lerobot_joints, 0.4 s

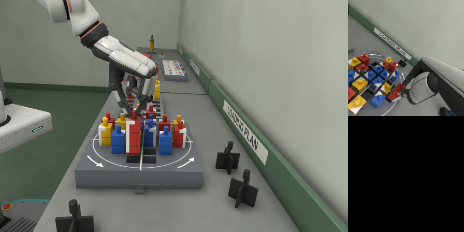R joints 8 4 110 28 48 -76, 621 40 212, 2 5 -100, 86 52 4, 1, tips 22 49 176, 23 78 178, 9 65 89, -14 61 80, -31 60 72. Torso joints 461. Camera 907 -492 443, -29 88 -37, 94 34 7
{"j1.pos": 7.7, "j2.pos": 4.4, "j3.pos": 110.1, "j4.pos": 27.5, "j5.pos": 47.6, "j6.pos": -75.8, "grip.pos": 1, "thumb_x.pos": 21.6, "thumb_y.pos": 49.0, "thumb_z.pos": 176.3, "index_x.pos": 22.9, "index_y.pos": 78.2, "index_z.pos": 178.4, "middle_x.pos": 9.4, "middle_y.pos": 64.5, "middle_z.pos": 89.1, "ring_x.pos": -14.1, "ring_y.pos": 60.7, "ring_z.pos": 79.6, "little_x.pos": -31.3, "little_y.pos": 59.9, "little_z.pos": 72.0, "t1.pos": 461.0}

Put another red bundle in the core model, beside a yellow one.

{"j1.pos": 7.7, "j2.pos": 6.5, "j3.pos": 112.6, "j4.pos": 32.4, "j5.pos": 43.6, "j6.pos": -79.5, "grip.pos": 0, "thumb_x.pos": 22.8, "thumb_y.pos": 65.0, "thumb_z.pos": 171.4, "index_x.pos": 25.5, "index_y.pos": 61.6, "index_z.pos": 172.4, "middle_x.pos": 9.4, "middle_y.pos": 64.4, "middle_z.pos": 88.9, "ring_x.pos": -14.8, "ring_y.pos": 60.3, "ring_z.pos": 80.1, "little_x.pos": -30.7, "little_y.pos": 59.9, "little_z.pos": 71.9, "t1.pos": 461.1}
